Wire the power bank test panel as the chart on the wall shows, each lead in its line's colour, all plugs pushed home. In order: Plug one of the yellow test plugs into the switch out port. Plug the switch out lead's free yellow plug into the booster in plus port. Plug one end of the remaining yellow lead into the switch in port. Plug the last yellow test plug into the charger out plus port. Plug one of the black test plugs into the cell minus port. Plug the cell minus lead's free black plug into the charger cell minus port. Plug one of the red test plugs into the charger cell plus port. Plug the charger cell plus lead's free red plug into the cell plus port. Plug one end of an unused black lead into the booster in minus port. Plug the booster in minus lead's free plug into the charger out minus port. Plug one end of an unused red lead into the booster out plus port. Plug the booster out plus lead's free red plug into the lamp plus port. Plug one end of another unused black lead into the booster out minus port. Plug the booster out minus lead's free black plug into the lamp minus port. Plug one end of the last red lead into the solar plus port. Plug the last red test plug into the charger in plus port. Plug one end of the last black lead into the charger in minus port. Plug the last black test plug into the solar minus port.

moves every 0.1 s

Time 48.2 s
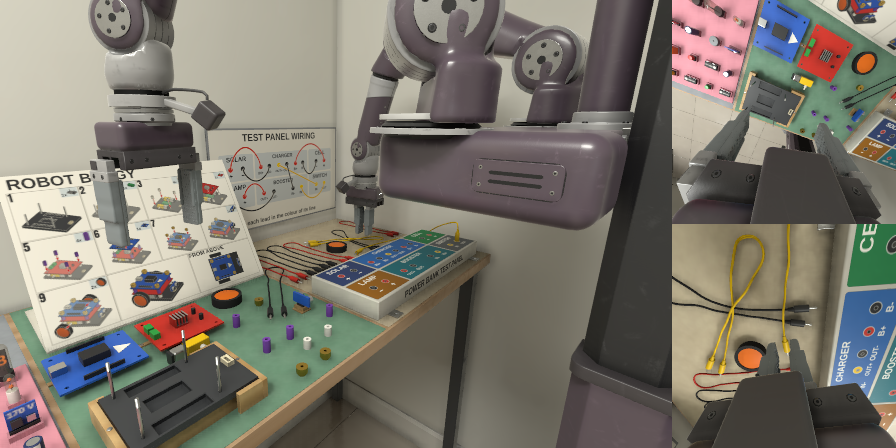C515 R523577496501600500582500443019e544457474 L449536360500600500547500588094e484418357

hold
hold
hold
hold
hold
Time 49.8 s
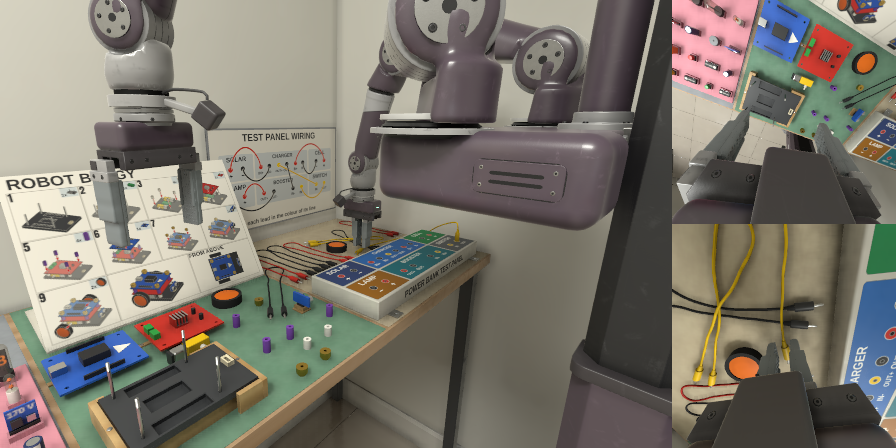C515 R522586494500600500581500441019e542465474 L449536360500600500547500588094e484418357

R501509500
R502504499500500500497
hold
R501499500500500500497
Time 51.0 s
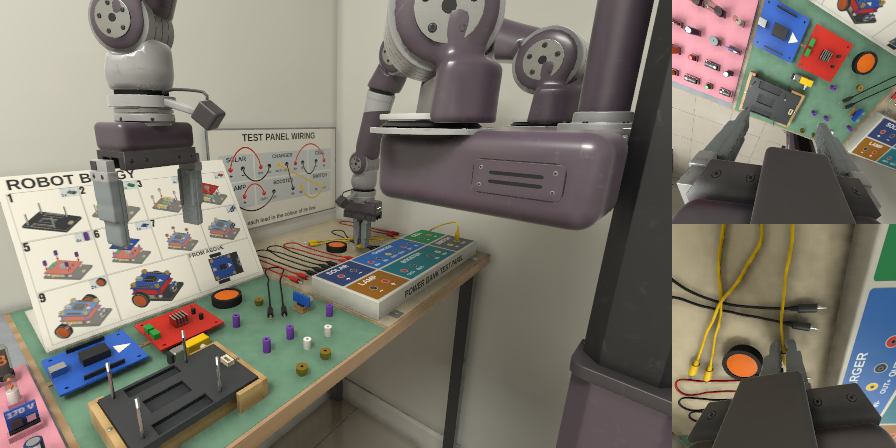C515 R522584494498600502588502452011e542463474 L449536360500600500547500588094e484418357

R503485502504467502500
R506487503505466502500
R511491504506466502500
R513495504506466501500
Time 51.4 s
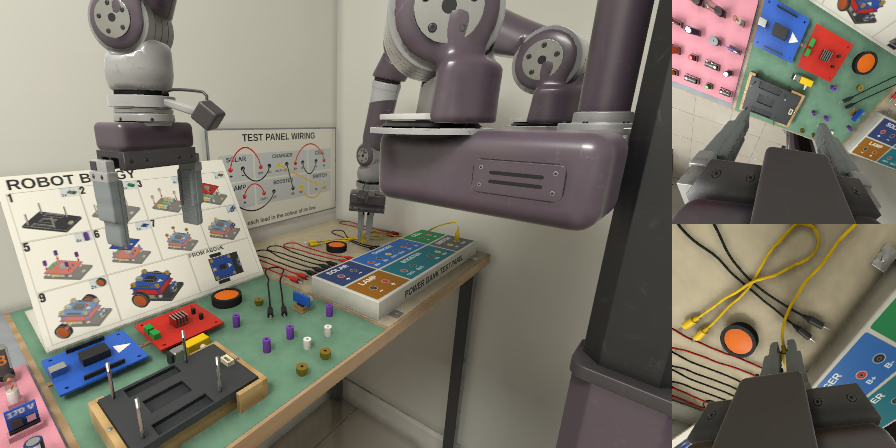C515 R524579495493600507600507499012e545457474 L449536360500600500547500588094e484418357

R515499504506466500500
R515501503507466499500
R514503500508466499500
R513504498508468499500e505502503 Le501500500
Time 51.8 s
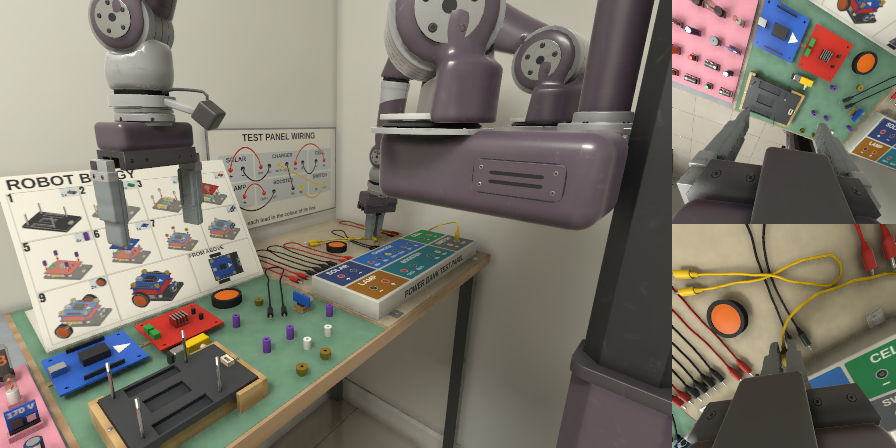C515 R530580496489599512587504549012e548457475 L449536360500600500547500588094e484418357

R510503497506475499500
R507502496504483499500
R505499495502491499500
R506495495
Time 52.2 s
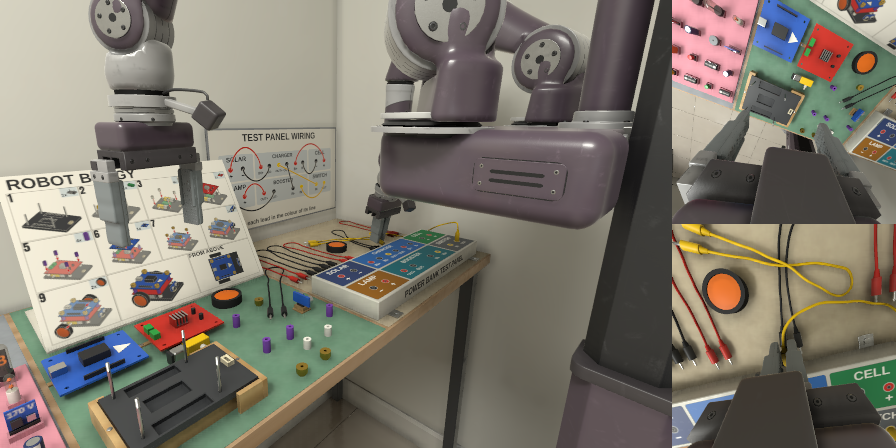C515 R533581494486598516571499571012e549457476 L449536360500600500547500588094e485418357

R506492495
R506492494500500500500
R507492493500500500509
R508492492
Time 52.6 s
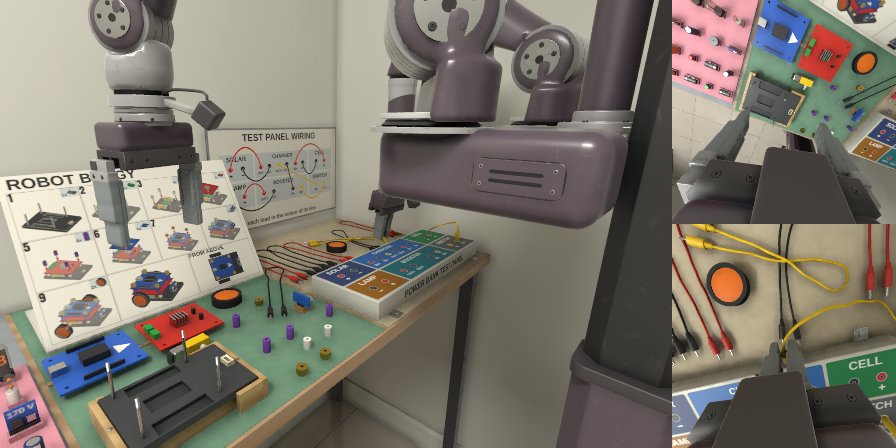C515 R535578492486598516570498571012e550453475 L449536360500600500547500588094e485418357

R507492494
R507493495
R506495495
R505495496
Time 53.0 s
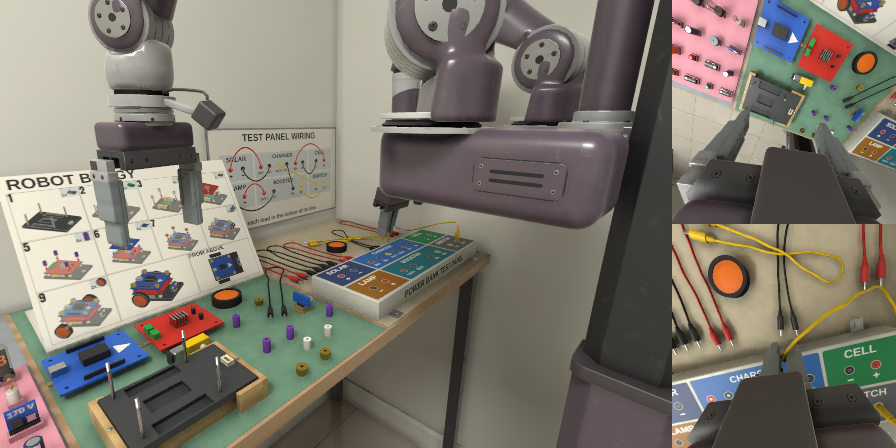C515 R537575490486598516571498571012e551451475 L449536360500600500547500588094e485418357

R503487497
R503477498
R510467493499503500500
R520464486499506500500
